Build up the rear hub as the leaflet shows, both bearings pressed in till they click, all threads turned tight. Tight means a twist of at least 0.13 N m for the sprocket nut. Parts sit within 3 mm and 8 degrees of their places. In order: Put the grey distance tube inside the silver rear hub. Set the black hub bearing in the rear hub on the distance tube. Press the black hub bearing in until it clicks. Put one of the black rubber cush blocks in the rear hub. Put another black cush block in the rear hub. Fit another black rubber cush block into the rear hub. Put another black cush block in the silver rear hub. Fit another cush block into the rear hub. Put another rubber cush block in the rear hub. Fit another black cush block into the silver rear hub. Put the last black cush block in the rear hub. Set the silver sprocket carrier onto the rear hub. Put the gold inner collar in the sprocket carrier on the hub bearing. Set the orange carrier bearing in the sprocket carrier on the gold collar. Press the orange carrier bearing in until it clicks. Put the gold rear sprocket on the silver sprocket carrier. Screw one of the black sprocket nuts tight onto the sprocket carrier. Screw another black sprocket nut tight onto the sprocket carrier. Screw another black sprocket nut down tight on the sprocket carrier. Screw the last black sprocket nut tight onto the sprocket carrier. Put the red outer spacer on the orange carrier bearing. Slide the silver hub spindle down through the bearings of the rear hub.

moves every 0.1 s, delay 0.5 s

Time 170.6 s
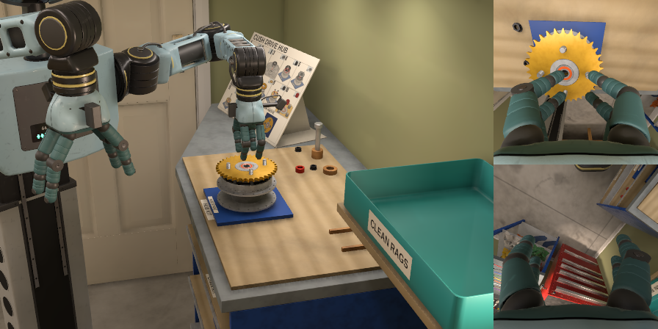C524 R439601469500600500573500568112t519434631i519566631m481566631r481434631e373566503 L501652611500600501525501403032t519525630i519477630m481477630r481523630e479603683

B481511501
B468518502
B457524502
B451528502
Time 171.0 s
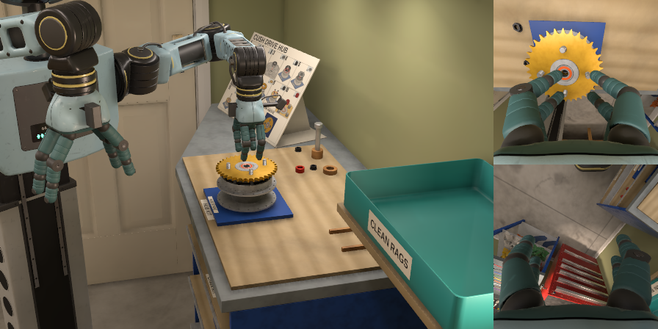C524 R439602469500600500573500568112t519434631i519566631m481566631r481434631e373566503 L501652611500600501525501403039t519528631i519473631m481473631r481527631e478603684

B448529502
B450527503
B456524502
B467519502
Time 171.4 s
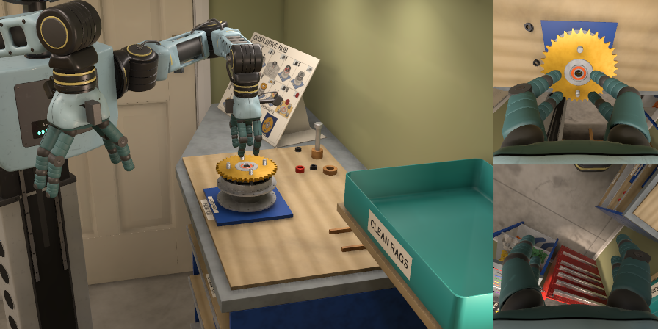C524 R436602482500600500573500568112t519434631i519566631m481566631r481434631e369566516 L497651624500600501525501403040t519528631i519472631m481472631r481528631e474603698

B479512501
hold
hold
hold
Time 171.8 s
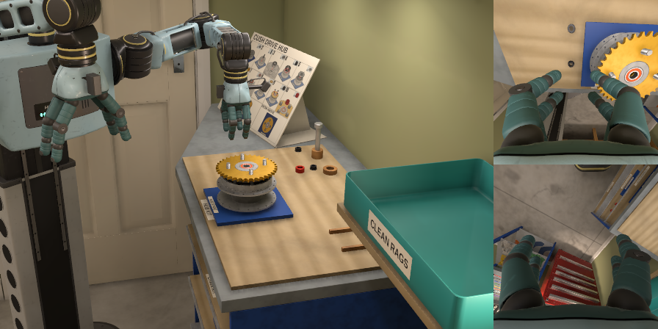C524 R431601508500600500573500569112t519434631i519566631m481566631r481434631e365566540 L492651650500600500526500403040t519528631i519472631m481472631r481528631e469603721

hold
hold
hold
hold
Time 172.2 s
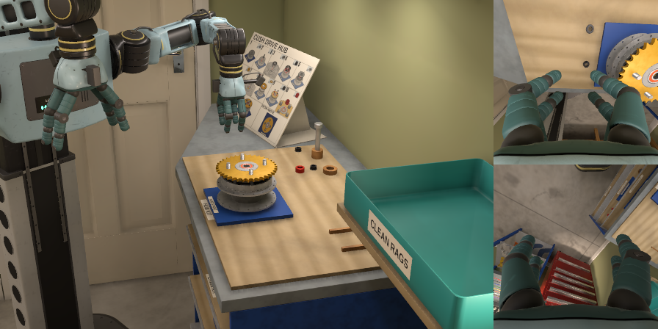C524 R430601513500600500572500569112t519434631i519566631m481566631r481434631e364566546 L490651656500600500526500403040t519528631i519472631m481472631r481528631e467603727

hold
hold
hold
hold
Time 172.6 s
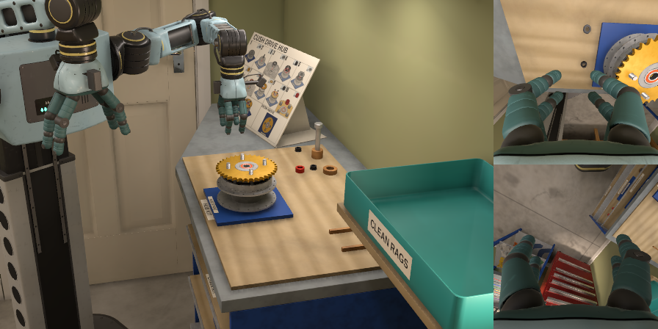C524 R430601513500600500572500569112t519434631i519566631m481566631r481434631e363566545 L490651655500600501526501403040t519528631i519472631m481472631r481528631e467603728

hold
hold
hold
L503503500500495500500
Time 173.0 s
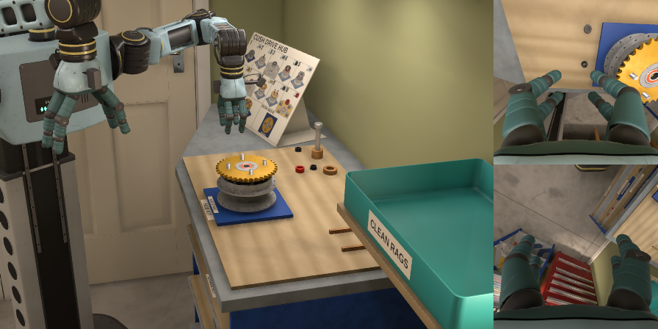C524 R430602512500600500572500569112t519434631i519566631m481566631r481434631e364566546 L490652655500600501526501403040t519528631i519472631m481472631r481528631e467603727

L508507501500488499500
L516514503501476498500
L523521505501465497500
L529526505502457497500
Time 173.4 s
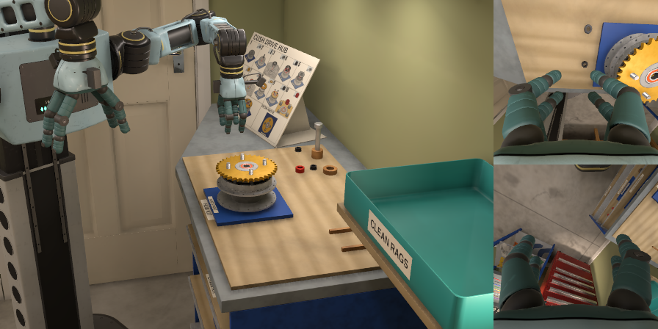C524 R430601513500600500572500569112t519434631i519566631m481566631r481434631e364566546 L490651655500600501526501403040t519528631i519472631m481472631r481528631e467603727

L532529505502452497500
L533532504502450497500
L532534504502450497500
L529536503502454497500
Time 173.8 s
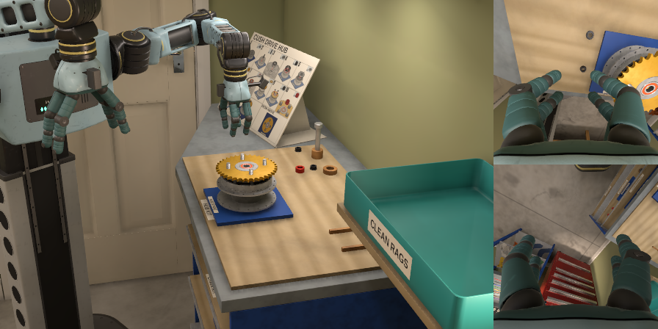C524 R430601513500600500572500569112t519434631i519566631m481566631r481434631e364566546 L494655656501600501545501411040t519528631i519472631m481472631r481528631e468603727

L524538502502460498500
L516536501502473498500
L508534501
L502527500
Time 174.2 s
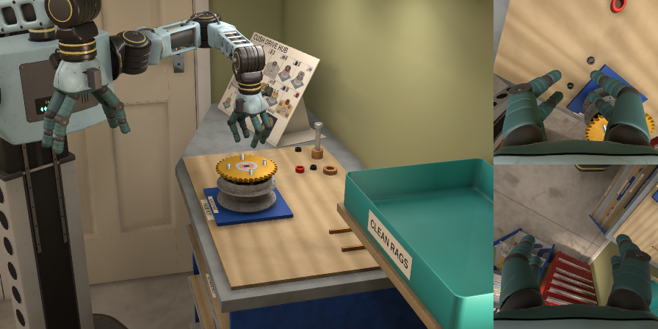C524 R430602513500600500572500569112t519434631i519566631m481566631r481434631e363566546 L505665657501600504583501445040t519528631i519472631m481472631r481528631e471605724

L499521500500498499500
L498513500
L499508501
hold
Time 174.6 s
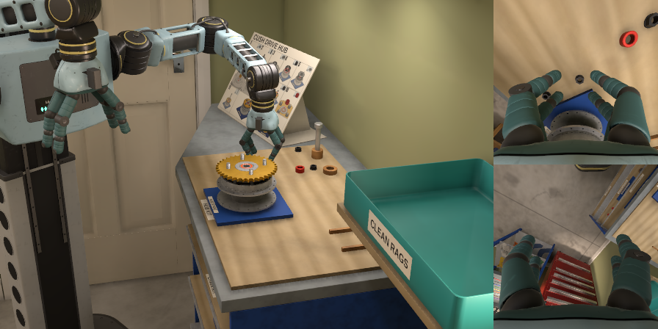C524 R430602513500600500572500569112t519434631i519566631m481566631r481434631e363566545 L512676658501600507597501476040t519528631i519472631m481472631r481528631e475607720

L499501500
hold
hold
L500504499t500495500i500505500m500504500r500495500
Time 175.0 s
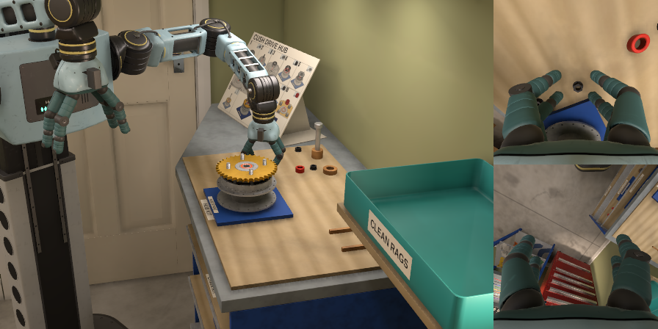C524 R430601513500600500572500569112t519434631i519566631m481566631r481434631e363566545 L512682658501600507598500478040t519528631i519472631m481472631r481528631e475608719

L502510499
L503514499t500495500m500504500
L502515499t500497499i500504499m500504499r500496499
L500511500t500489496i500517495m500517495r500484495
Lt500496499i500506499m500505499r500494499
Lt500502501i500498501m500498501r500502501
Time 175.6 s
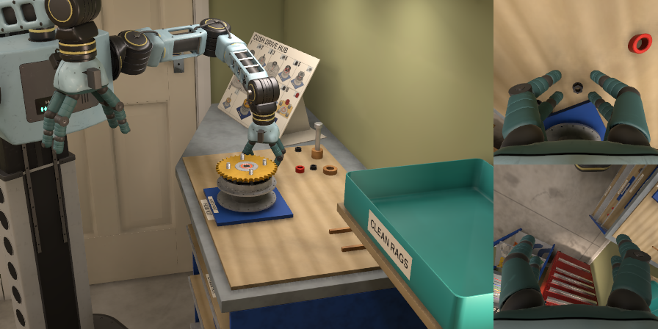C524 R430601513500600500572500569112t519434631i519566631m481566631r481434631e363566545 L512683658501600507598500478036t519526631i519474631m481473631r481526631e476609719

Lr500508503
Lm500494502
Lm500497501r500504501
hold
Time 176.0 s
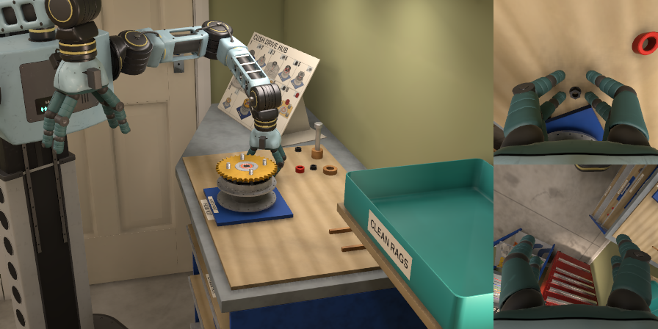C524 R430602513500600500572500569112t519434631i519566631m481566631r481434631e363566545 L513688657501600507598500478018t519518629i519483629m481483629r481517629e477610718

Lr500503500
hold
Lr500503501
Lt500495500i500505500m500504500r500497500
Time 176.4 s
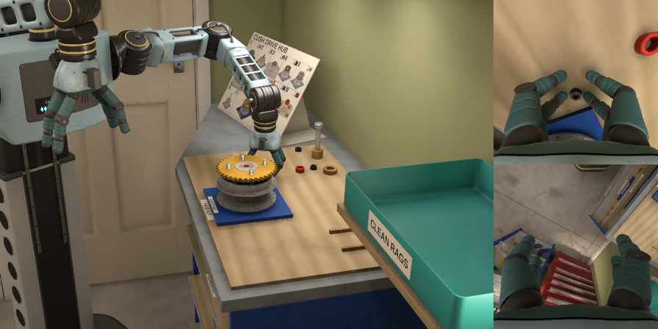C524 R430601513500600500572500569112t519434631i519566631m481566631r481434631e363566545 L513688657502600507598500478027t519522631i519479631m481478631r481521631e476610718

Lr500496500
Lt500495500m500504500r500495500
Lt500495500i500505500m500504500r500495500
Lt500495500i500505500m500504500r500496500
Lt500495500m500504500r500495500
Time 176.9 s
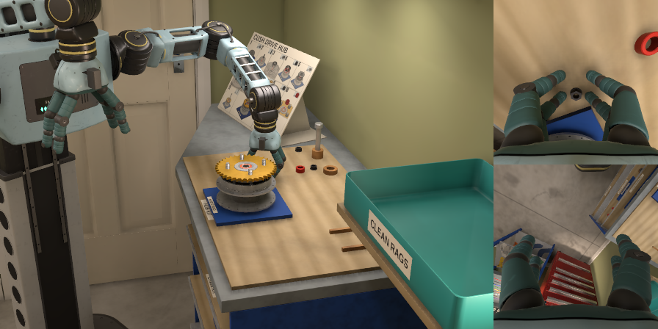C524 R430601513500600500572500569112t519434631i519566631m481566631r481434631e363566546 L513688657501600507598500478026t519521631i519479631m481478631r481523631e476610718

Lt500495500i500505500m500504500r500495500
Lt500497500m500504500r500495500
Lm500504500r500495500
Lt500498499i500502499m500503499r500496499
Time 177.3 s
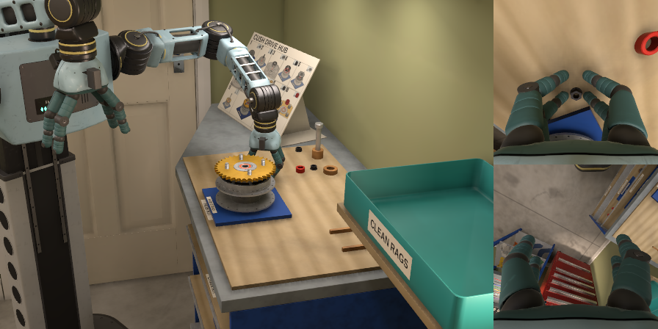C524 R430601513500600500572500569112t519434631i519566631m481566631r481434631e363566546 L513688657502600507598500478015t519516631i519484631m481482631r481519631e476610718

L499500500t500495498i500507497m500508497r500491497
Lt500492496i500512494m500514494r500485494
Lt500492496i500513494m500516493r500484493
Lt500495498i500508496m500513494r500486494
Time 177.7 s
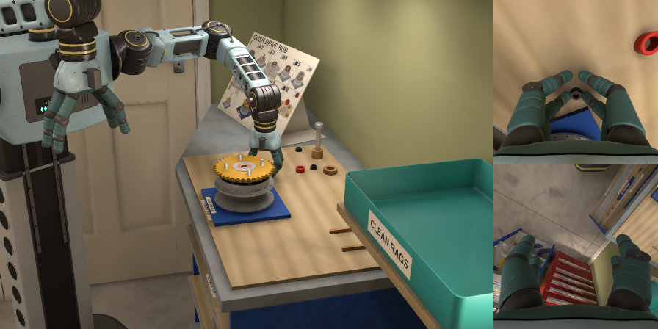C524 R430601513500600500572500569112t519434631i519566631m481566631r481434631e363566546 L513688657502600507598500478005t519510631i519489631m481485631r481516631e476610718

Lt500502501i500498501m500503499r500496499
hold
hold
Lt500499500i500501500m500505498r500495498
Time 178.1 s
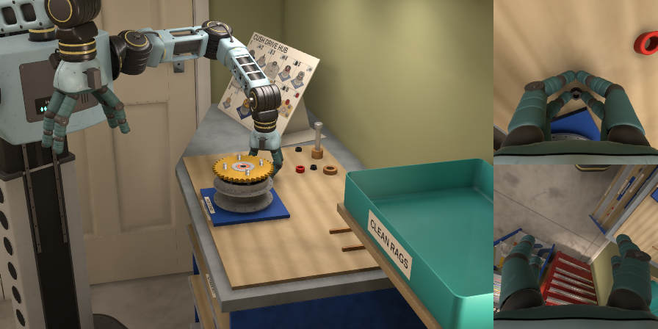C524 R430601513500600500572500569112t519434631i519566631m481566631r481434631e363566546 L513688657502600507598500478000t519506629i519494629m481487631r481515631e477610718

Lt500495498i500507497m500512495r500489495
Lt500493496i500511494m500516493r500484493
hold
Lt500499499i500503498m500508497r500492497
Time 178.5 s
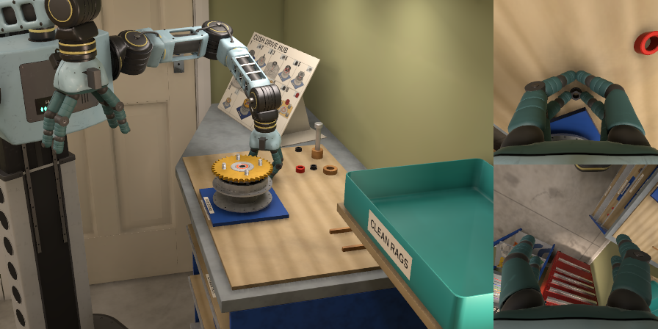C524 R430601513500600500572500569112t519434631i519566631m481566631r481434631e363566545 L513688657502600507598500478000t519508630i519492629m481486631r481515631e477610718

Lt500502501i500497501m500503499r500497499
Lt500502501
Lm500504499
Lt500498499i500504498m500509497r500491497
